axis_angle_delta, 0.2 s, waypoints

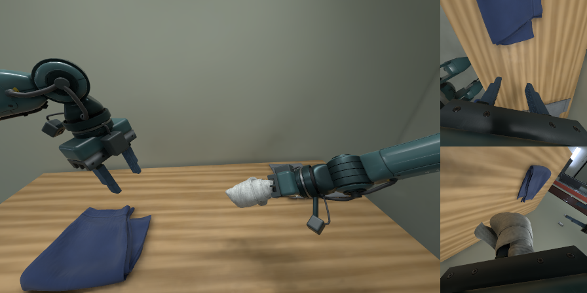R 440 -117 1044, 41 73 -54, -50 68 54, 3. L 434 179 1116, 10 -15 -98, 90 -41 15, 50. Base. Head -5 28. Camera 120 -9 1350, 88 -7 -46, -8 -100 0

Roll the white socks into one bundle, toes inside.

right position: 0.0 0.1 0.0; gripper: 0.1
left position: 0.0 0.1 0.0; rotation: -1.00 -0.07 0.05 0.1
base: 0.0 0.3 0.0
